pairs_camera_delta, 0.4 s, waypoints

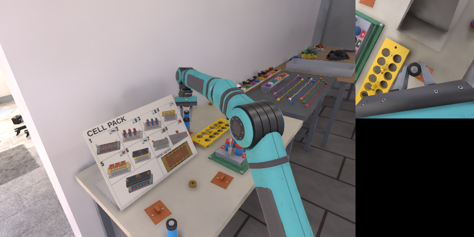R 45 7 1071, 3 99 11, -100 2 5, 31. Base. Camera 605, -5 -88 -46

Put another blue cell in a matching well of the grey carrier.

position x=+63 y=-13 z=-19 rotation rx=-1.9 ry=-27.9 rz=-15.0 grip=-31 | base forward=+0 left=+0 turn_left=+0.0
